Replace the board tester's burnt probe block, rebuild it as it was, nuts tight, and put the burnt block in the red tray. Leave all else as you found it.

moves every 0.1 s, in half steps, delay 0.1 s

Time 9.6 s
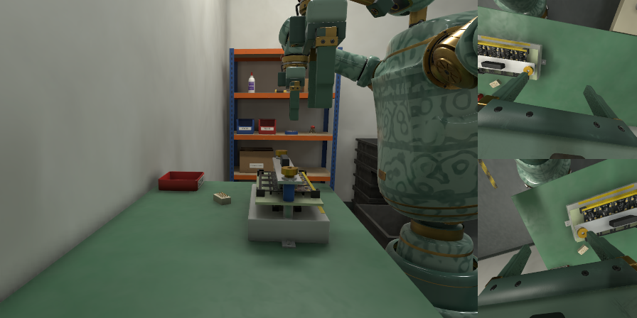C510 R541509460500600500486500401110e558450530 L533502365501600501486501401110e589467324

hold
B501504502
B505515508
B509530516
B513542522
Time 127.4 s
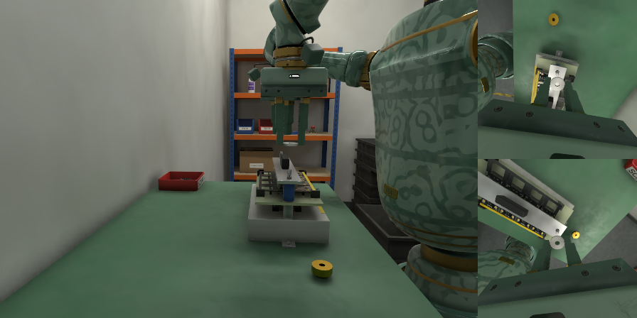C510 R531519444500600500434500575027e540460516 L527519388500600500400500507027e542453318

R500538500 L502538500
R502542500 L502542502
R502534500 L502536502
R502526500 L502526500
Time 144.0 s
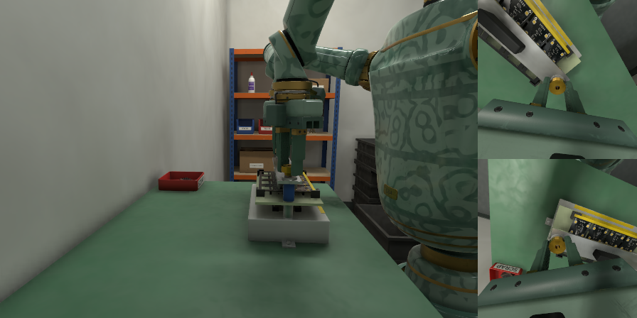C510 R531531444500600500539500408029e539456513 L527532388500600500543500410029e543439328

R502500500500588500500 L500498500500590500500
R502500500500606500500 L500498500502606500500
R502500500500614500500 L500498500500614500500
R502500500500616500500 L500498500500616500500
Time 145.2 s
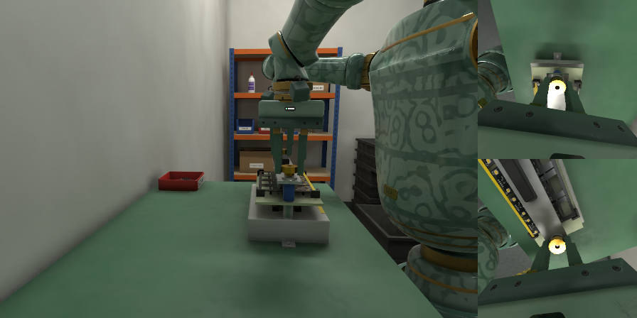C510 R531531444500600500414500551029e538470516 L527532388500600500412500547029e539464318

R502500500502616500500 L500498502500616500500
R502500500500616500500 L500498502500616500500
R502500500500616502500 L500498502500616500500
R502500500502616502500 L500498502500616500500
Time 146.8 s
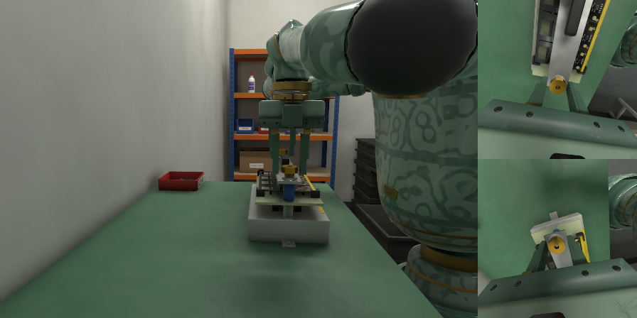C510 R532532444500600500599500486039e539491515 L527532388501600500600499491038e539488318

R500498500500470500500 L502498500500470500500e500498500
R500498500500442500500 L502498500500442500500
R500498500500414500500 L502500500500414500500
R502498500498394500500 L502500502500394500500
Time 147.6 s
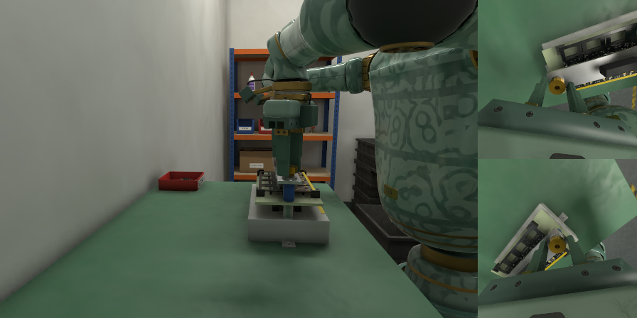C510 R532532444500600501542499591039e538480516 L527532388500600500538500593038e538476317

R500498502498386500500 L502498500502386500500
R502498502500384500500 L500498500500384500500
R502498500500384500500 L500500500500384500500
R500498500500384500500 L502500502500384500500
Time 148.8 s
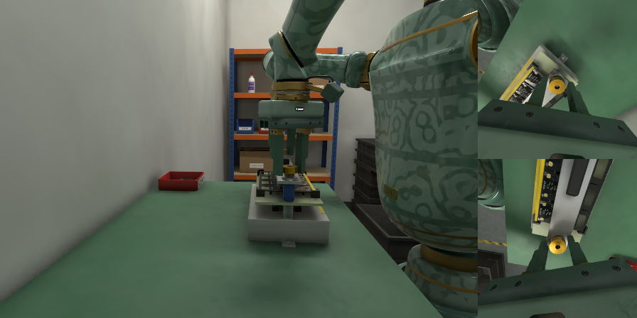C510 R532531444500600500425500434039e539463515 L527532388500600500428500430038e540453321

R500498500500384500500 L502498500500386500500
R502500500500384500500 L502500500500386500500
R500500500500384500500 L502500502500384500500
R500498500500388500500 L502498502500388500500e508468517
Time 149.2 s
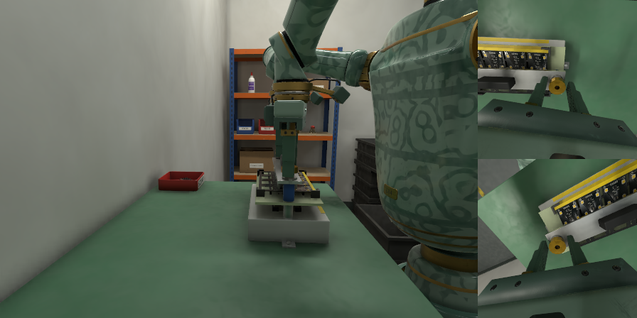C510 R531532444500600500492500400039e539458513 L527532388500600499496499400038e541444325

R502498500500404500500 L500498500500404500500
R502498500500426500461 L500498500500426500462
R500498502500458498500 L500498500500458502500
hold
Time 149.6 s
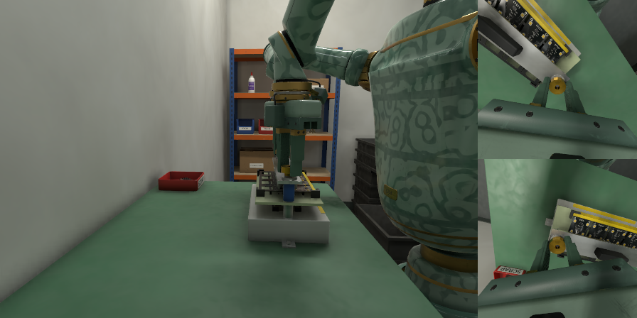C510 R532532444500600500546500411028e540456513 L527532388500600500550500413029e543440328

hold
hold
hold
R502500500500530500500 L502498500500528500500
R502500500500562500500 L502498500500562500500
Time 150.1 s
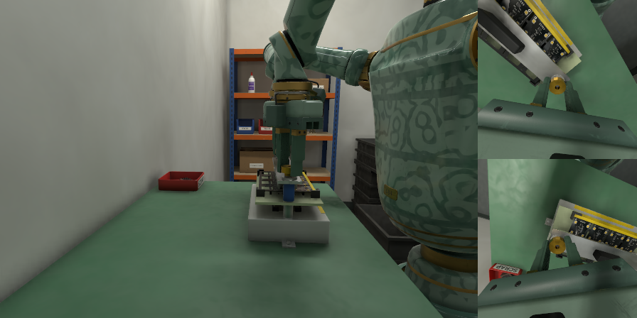C510 R532532444500600500538500408028e540456513 L527532388500600499543500410029e542440328

R502500500500588500500 L502498502502588500500
R500500500500606502500 L502498502500606500500
R500500500500614500500 L502498502500614500500
R500500500500616500500 L502498502500616498500
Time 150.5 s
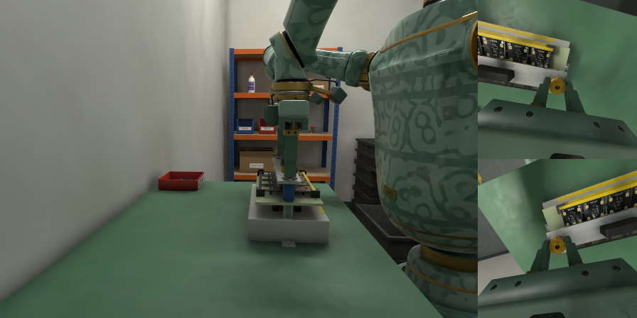C510 R532532444500600499465500406028e539460514 L527532388500600500470500405029e541448323

R500500500502616502500 L502498500500616498500
R502500500502616500500 L502498500500614500500
R502500500502616500500 L500498500500616500500
R502500502502614500500 L500498500500616500500
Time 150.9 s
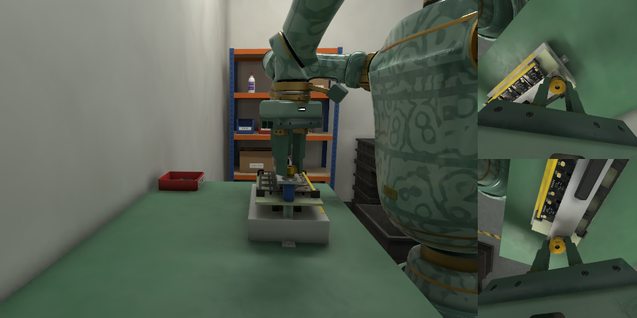C510 R531532444500600500406500467028e539464515 L527532388500600500407500462029e539456320

R502500502502616500500 L500498500500616500500
R502500500502616500500 L500498500500616500500
R502500500500616500500 L500498500500616500500
R502500500500616500500 L500498500500616500500
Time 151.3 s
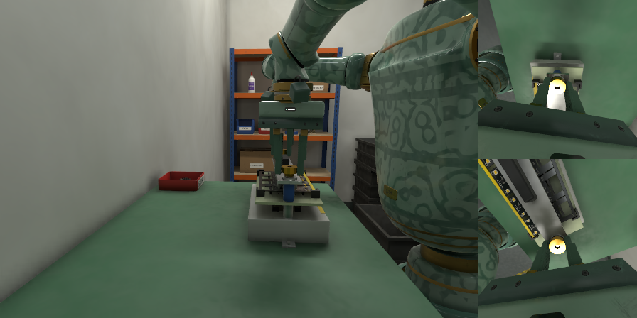C510 R531532444500600500414500551028e538470516 L527532388500600500412500547029e539465318

R502500500500616500500 L500498500500614500500
R502500500500616500500 L500498500500614500500
R504500499502616500500 L500498500500616500500
R504500499502614500500 L500498500500616500500
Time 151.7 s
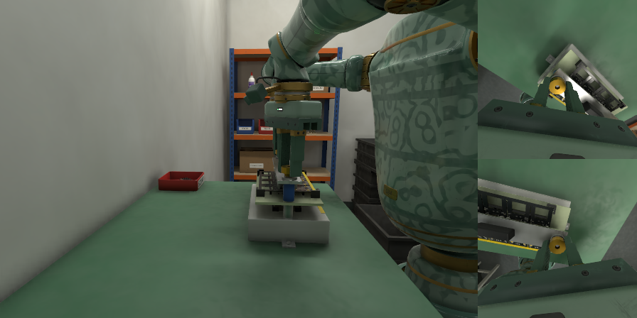C510 R531532444500600500484500599028e538476516 L527532388500600500479500598029e538472317

R504500499502616500500 L500498500500616500500
R504500499502616500500 L500498500500616500500
R504500499502614500500 L500498502500614502500
R504500499502614500500 L500498502500614502500
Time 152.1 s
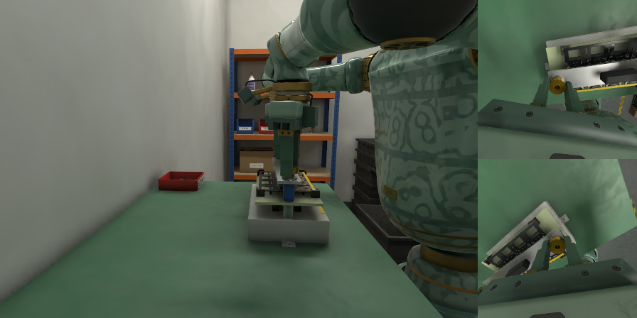C510 R531532444500600500565500576028e538482516 L527532388501600500561500579029e538480317

R504500499502616500500 L500498502500616502500
R504500497500612500500 L500498500500614502500
R504500497500596500500 L500498500500596502500
R504500497500574498510 L500498502500574502510
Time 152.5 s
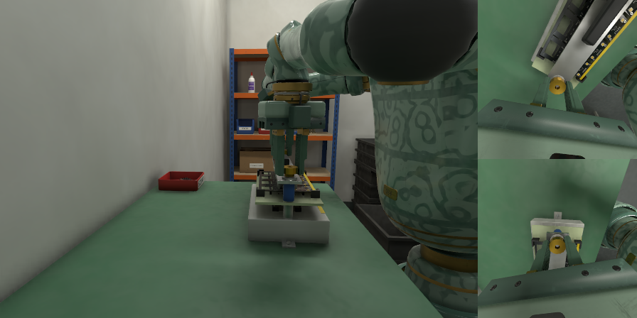C510 R531532444500600500600500498028e539489515 L527532388501600500600499503029e539487317

R504500497500542498500 L500498502500542502500
hold
hold
hold
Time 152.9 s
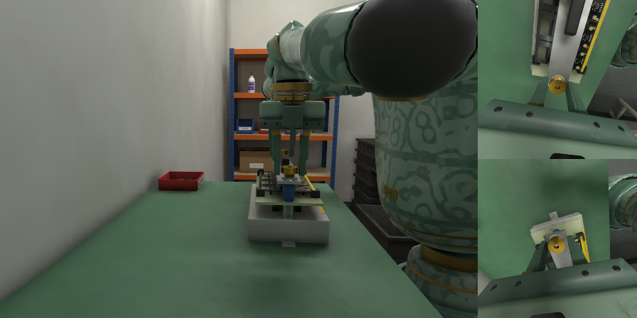C510 R532532444500600500599500486038e539491515 L527532388500600500600500491039e539488318

L500498500500500500500
R500498500500496500500 L500498500500496500500
R500498500500472500500 L502500500500472500500
R500498502500442500500 L502500500500442500500
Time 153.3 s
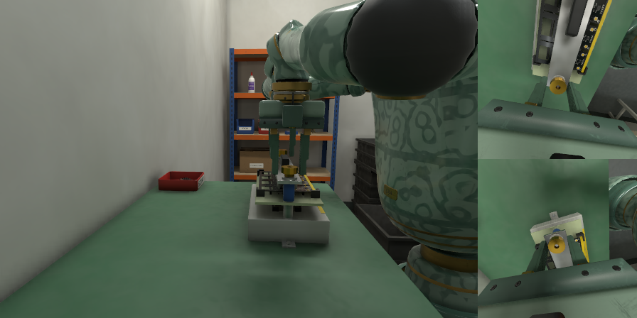C510 R531532444501600500600499495038e539490515 L527532388500600500600500500039e538487318

R502498502500412500500 L502498500500412500500e499478496
R502500500498394500500 L502498500500394500500
R500498500498386500500 L502498500500386500500
R500498500500384500500 L500498500500384500500
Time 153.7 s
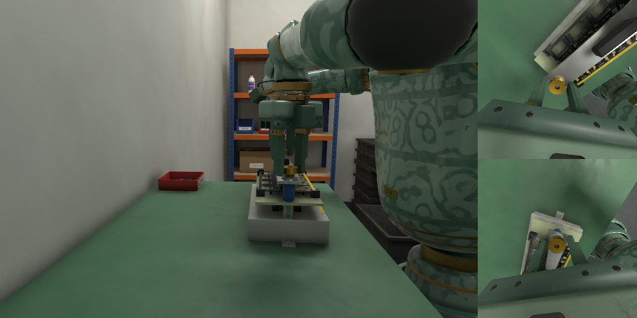C510 R531532444500600500569500573038e538483516 L527532388500600500566500576039e538481317

R500498500500384500500 L500500500502384500500
R502498500498386500500 L502500500502386500500
R502498502498386500500 L502498500500386500500
R500498502500384500500 L502498502500384500500
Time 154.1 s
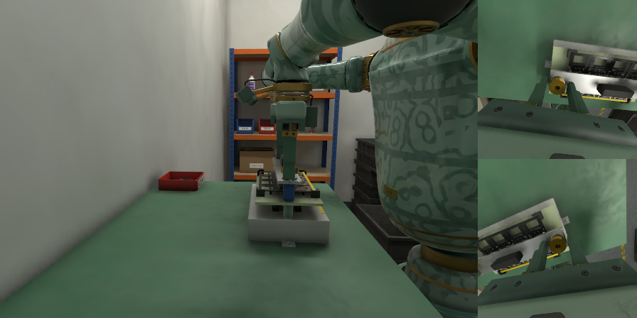C510 R532532444500600500500500600038e538476516 L527532388500600500495500600039e538473317

R500500500500384500500 L500498502500384500500
R500500500500386500500 L500498500500386500500
R502498500500386500500 L502498500500386500500
R502498500498384498500 L502498500500384500500
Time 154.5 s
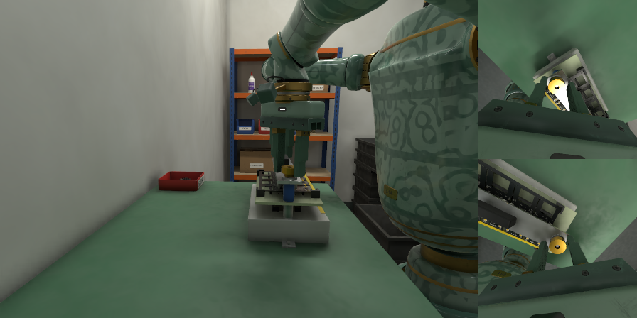C510 R531532444500600501423499564038e538470515 L527532388500600500420500561039e539465318

R500498500498384498500 L502498500500384500500
R500498502500384500500 L500500500500384500500
R502498500500384500500 L502500500500386500500
R502498500500386500500 L502498500500386500500
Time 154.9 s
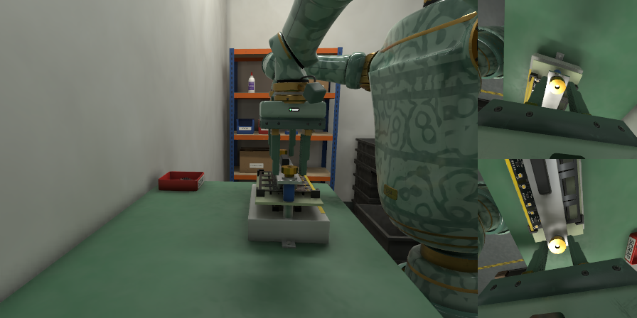C510 R532532444500600500402500482038e538465515 L527532388499600500403499478039e539457320

R500500500498386500500 L502498500502384500500
R500500500498384498500 L500498500502384500500
R502498500500384500500 L502500500500384500500
R502498500500384500500 L502500500500384500500
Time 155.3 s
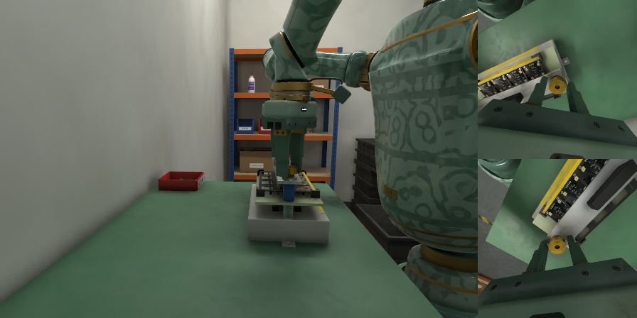C510 R531532444500600500450500413038e539460514 L527532388500600500455500411039e540449323

R500498502500384500500 L502498500500384500500
R500498500500388500500 L502498500500388500500
R502500500500404500500 L500498500500404500500
R502500500500426500462 L502500500500426500461
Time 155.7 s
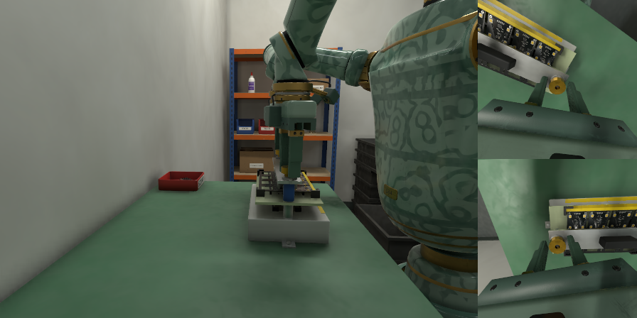C510 R531532444500600500529500404038e539456513 L527532388500600499534500406039e542441327

R502498500500458500500 L502500500500460500500
L502498502502488500500
hold
L502498500500500500500
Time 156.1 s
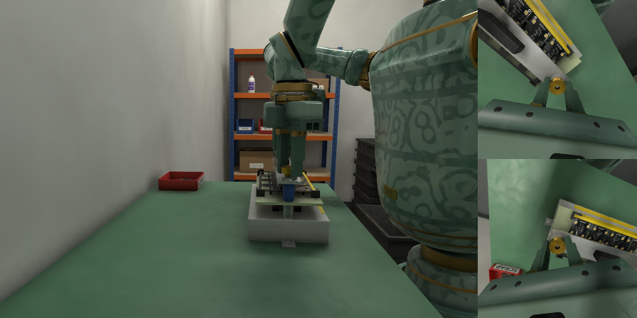C510 R532532444500600500546500411029e540455513 L527532388500600500551500414028e543439328

hold
R500498500500500500500
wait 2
R500498500500530500500 L502498500500530500500
R500498500500562500500 L502498500500562500500
R500498500500588500500 L500498500500588500500
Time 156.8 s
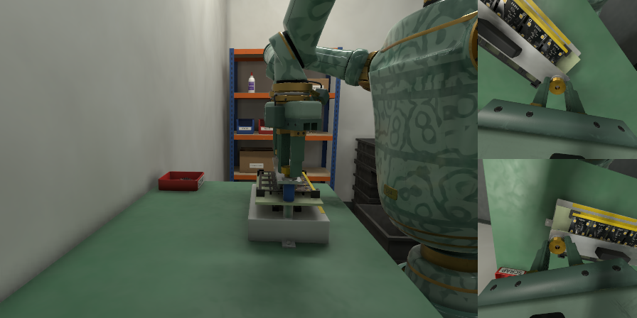C510 R532532444500600500525500403029e539456513 L527532388500600500530500405028e542442327

R500498500500606500500 L500498500500606500500
R500498500500614500500 L500498500500614500500
R500498500500616500500 L500498500500616500500
R500498500502616500500 L500498500500616500500
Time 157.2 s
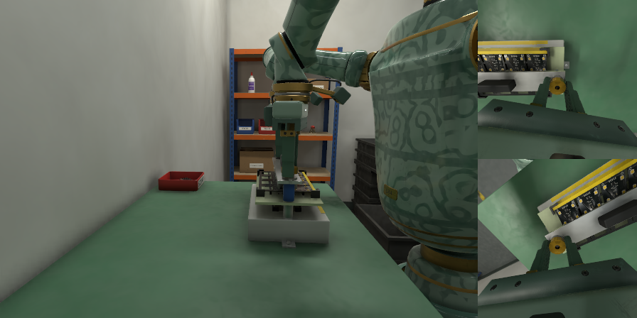C510 R532532444500600500446500416029e539461514 L527532388500600500449500414028e540450322

R500498500502616500500 L500498502500614500500
R502498500502616500500 L500498502500614500500
R502498502502616500500 L500498502500616500500
R502498502500616500500 L500498502500616500500
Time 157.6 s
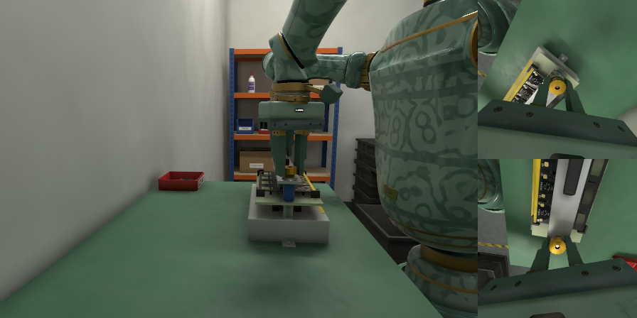C510 R531532444500600500401500487029e538465515 L527533388500600500401500483028e539458319

R502498502500616500500 L500498502500616500500
R502498502502616500500 L500498502500616500500
R502498500502616500500 L500498502500616500500
R502498500500616500500 L500498502500616500500
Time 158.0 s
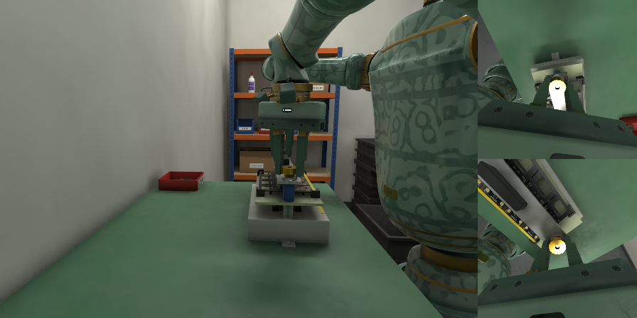C510 R531532444500600500427500568029e538471516 L527533388500600500424500565028e538466318

R502498500500616500500 L500498502500614500500
R504498499502616500500 L500496502500614500500
R504498499502616500500 L500496502500616500500
R504498499502616500500 L500496502500616500500
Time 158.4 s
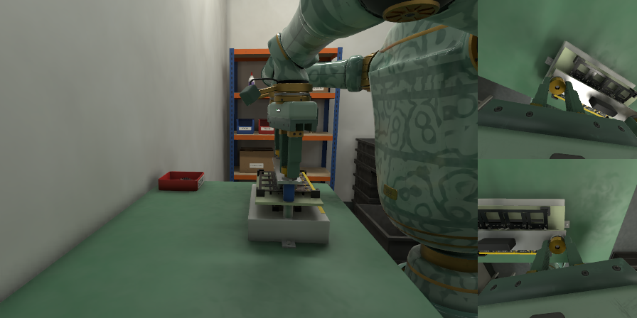C510 R531532444500600500506500600029e538477516 L527533388500600500501500600028e538474317

R504498499502614500500 L500496502500616500500
R504498499502614500500 L500496502500616500500
R504498499502616500500 L500496502500616500500
R504498499502616500500 L500496500500616500500
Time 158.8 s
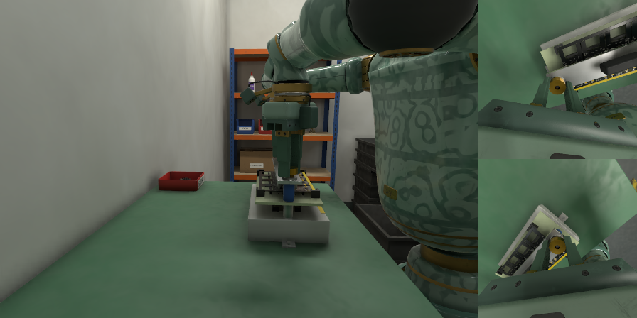C510 R531532444500600500580500560029e538484516 L527533388500600500577500564028e538481317

R504498497502612500500 L500496500500612500500
R504498497500596500500 L500496500500596502500
R504498497500574500510 L500496500500574500510
R504498497500542500509 L500496500500542500500
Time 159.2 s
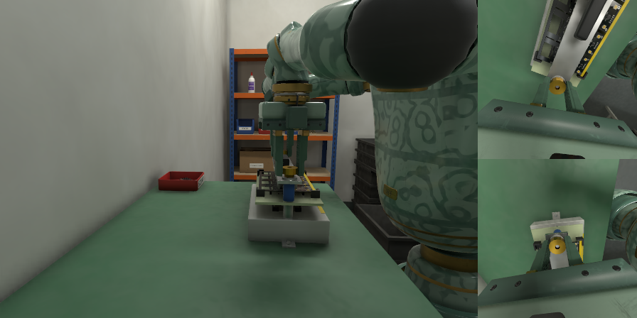C510 R531532444500600500600500492029e539490515 L527532388500600499600500497038e539487318

L502500502
hold
R500500500500494498500 L502500502500494500500
R500500500500470500500 L502498500500470500500e502498498
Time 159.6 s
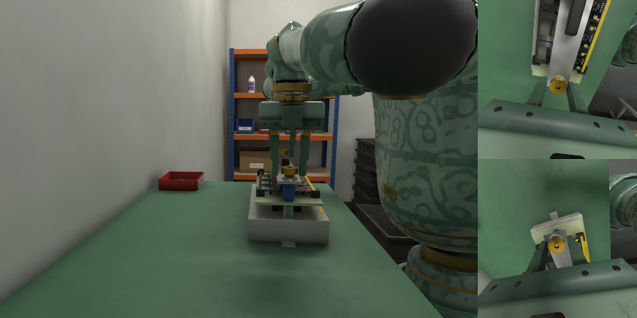C510 R531532444500600500599500487038e539490515 L527533388500600500600500492038e538488318

R502498500500442500500 L502498500500442500500
R502498500500412500500 L502498500500414500500
R500500502498394500500 L500500500500394502500
R500498502498386500500 L500500500500386502500
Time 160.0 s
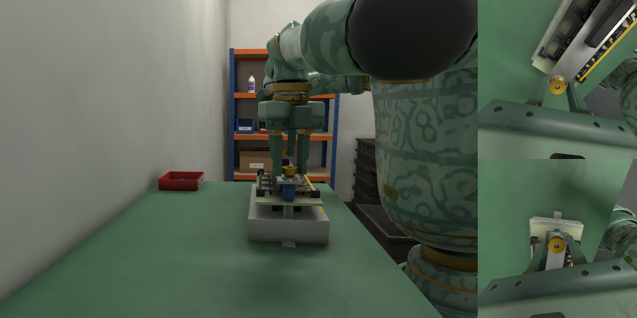C510 R532532444500600500589500546038e539485516 L527533388500600500586500550038e538483317

R500498500500384500500 L502498502502384500500
R500498500500384500500 L502498500502384500500
R500498500500386500500 L502498500500386500500
R502498500498386500500 L500498500500386500500
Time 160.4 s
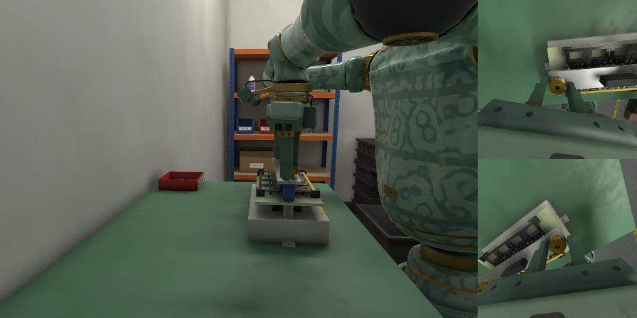C510 R531532444500600501521499598038e538478516 L527533388500600500517500599038e538475317

R502498500498384500500 L500498500500384500500
R500498500500384500500 L502498500500384500500
R500498500500386500500 L502498500500386500500
R502498500500386498500 L502498500500386500500
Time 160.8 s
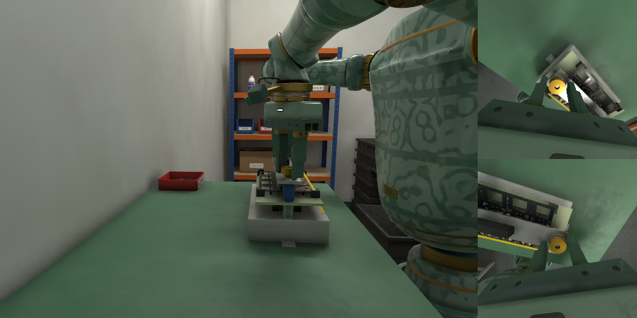C510 R531532444500600500439500579038e538471515 L527533388500600500435500576038e538467317

R502498502500384498500 L500498500500384500500
R500498500498384500500 L500498500500384500500
R500500500498384500500 L502498502502384500500
R502500500500384500500 L502498502502386500500
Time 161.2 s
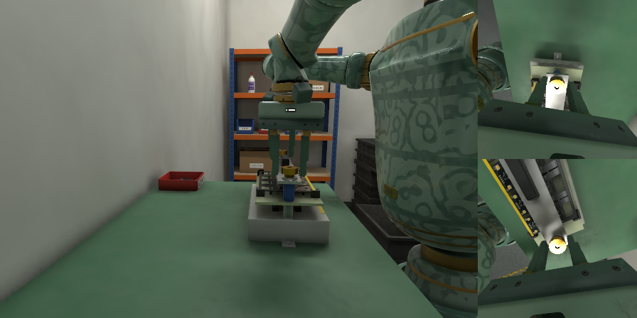C510 R531532444500600500400500493038e538466515 L527532388500600500401500488038e539459319

R500498500500384500500 L502500500500386500500
R500498500500386498500 L502500500500384500500
R500498500500386498500 L502498500500384500500
R502498500498384500500 L500498500500384500500
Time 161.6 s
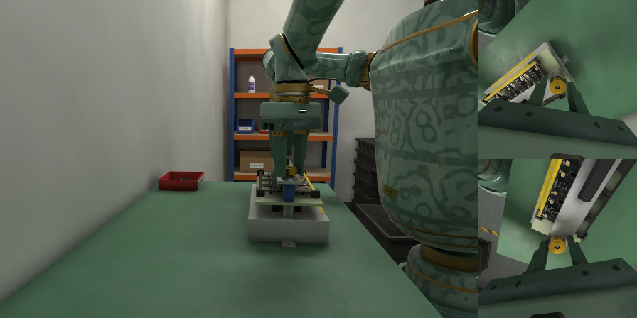C510 R531532444500600500433500426038e539461514 L527533388500600500436500423038e540451322

R502498502498384500500 L500498500500386500500
R500498502500384500500 L502498500500386500500
R500500500500388500500 L502498500500388500500
R502500500500404500500 L502500500500404500500
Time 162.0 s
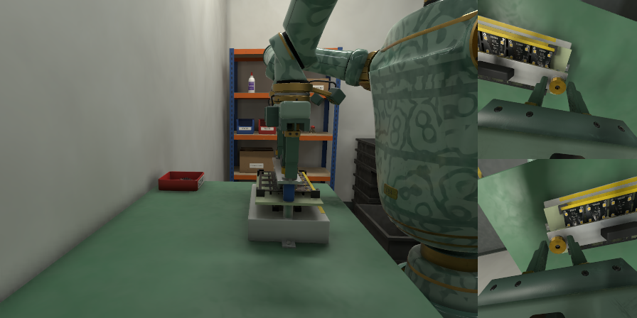C510 R531532444500600500513500401038e539457513 L527532388500600499517500401038e542443326

R502498500500426500462 L502500500500426500462
R502498500500458500500 L500498500500458500500
hold
hold
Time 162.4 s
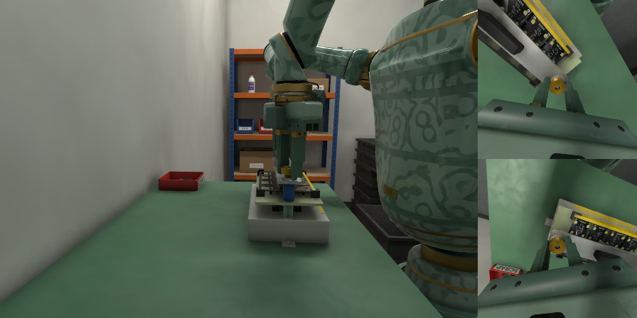C510 R532532444500600500546500411028e540455513 L527533388500600500550499414029e542440329

hold
hold
R500500500500528500500 L500498500500528500500
R500500500500560500500 L500498500500560500500
R500500500500586500500 L500498500500586500500
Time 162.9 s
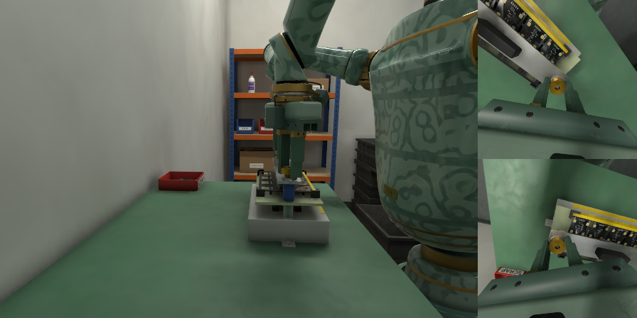C510 R532532444500600500526500403028e539456513 L527533388500600499531499405029e542442327

R500500500500602500500 L500498500500602500500
R500500500500610500500 L500498500500610500500
R500500500502612500500 L500498500502612500500
R500500500502612500500 L500498502500612500500
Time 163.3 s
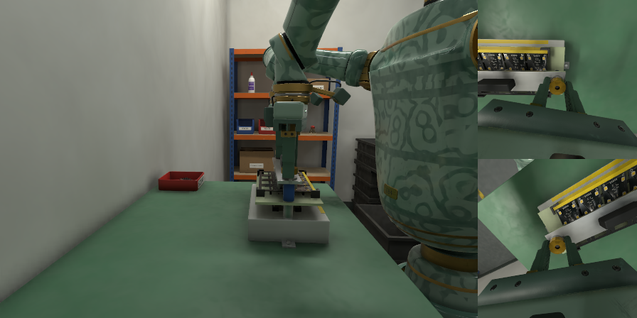C510 R532532444500600500440500420028e539460514 L527533388500600500443500418029e540450323

R500500500502612500500 L500498502500612500500
R502500500502612500500 L500498502500612500500
R502500502500612500500 L500498502500610500500
R502500502500612500500 L500498502500610500500
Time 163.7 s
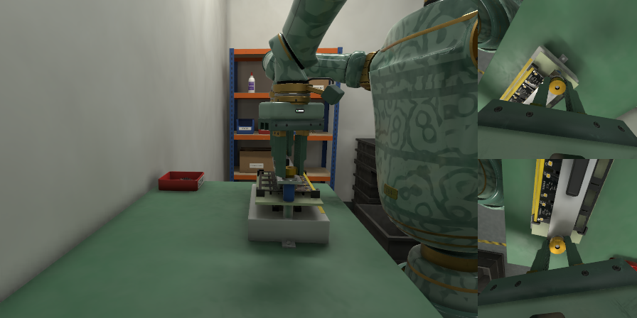C510 R531532444500600500402500482028e539465515 L527533388500600500403500477029e539458320

R502500502500610500500 L500498502500612500500
R502500500502610500500 L500496502500612500500
R502500500502612500500 L500496502500612500500
R502500500500612500500 L500496502500612500500
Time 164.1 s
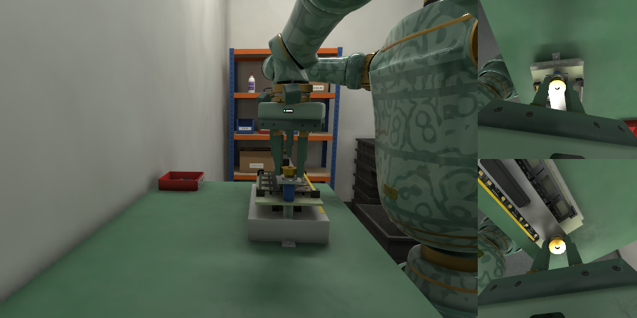C510 R531532444500600500421500561028e538470515 L527533388500600500418500557029e538465318

R502500502500612500500 L500496502500612500500
R504500501500612500500 L500496502500612500500
R504500499502612500500 L500496502500612500500
R504500499502612500500 L500496502500612500500
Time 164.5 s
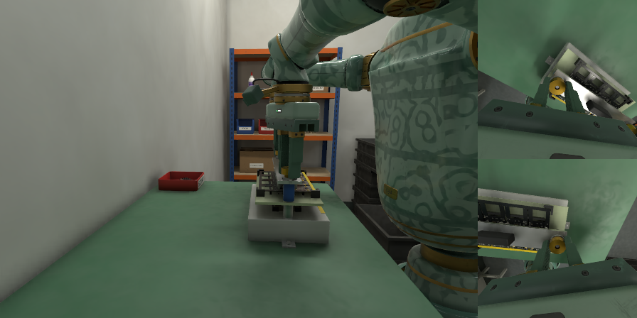C510 R531532444500600500493500600028e538476516 L527533388500600500489500599029e538473317

R504500499502612500500 L500496502500612500500
R504500499502612500500 L500496502500612500500
R504500499502612500500 L500496502500612500500
R504500499502612500500 L500496500500612500500e500540502
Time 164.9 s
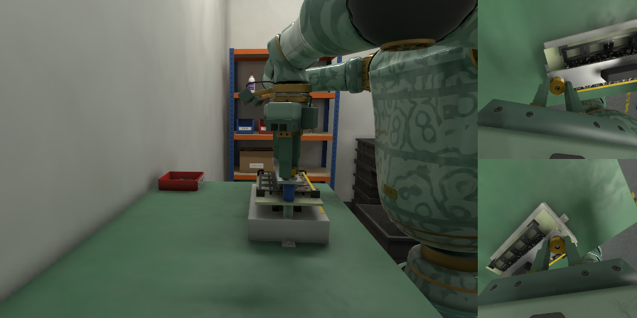C510 R531532444500600500570500571028e539483516 L527533388500600500567500574029e538480317

R504500499502608500500 L500496500500608500500
R504500497500594500500 L500496500500594500500
R504500499500574500500 L500498500500576500500
R502500500502542498500 L500498498500544502500
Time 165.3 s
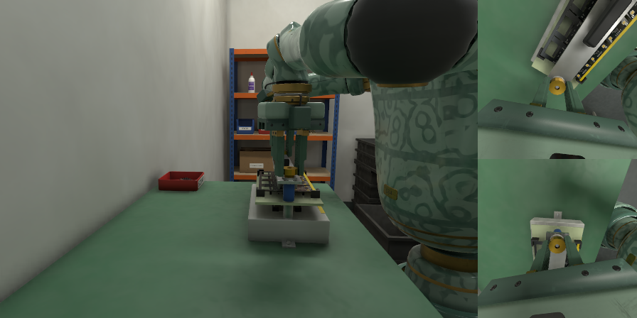C510 R531532444499600500599501511029e539488515 L527533388501600500599499515029e538487318

R502500500502516498500 L500498498500516502500
hold
R502500500500504500500
hold
hold
